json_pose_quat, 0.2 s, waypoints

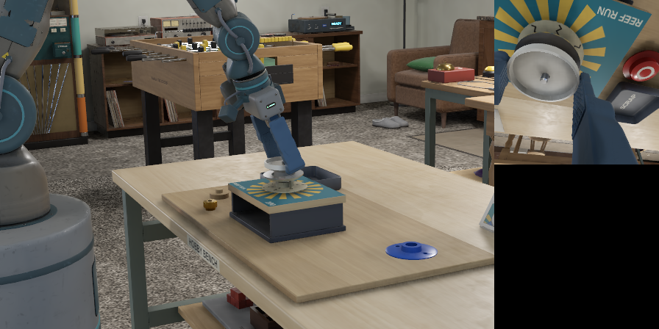R 534 24 131, 33 8 -94, -1 100 9, 71. Camera -70 -1352 460, 36 91 -22, 93 -37 -4
{"arm": {"position": [0.534, 0.024, 0.131], "rotation": [0.168, 0.003, 0.985, 0.043], "gripper": 0.071}}

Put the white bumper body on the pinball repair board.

{"arm": {"position": [0.534, 0.024, 0.150], "rotation": [0.169, 0.002, 0.985, 0.043], "gripper": 0.061}}
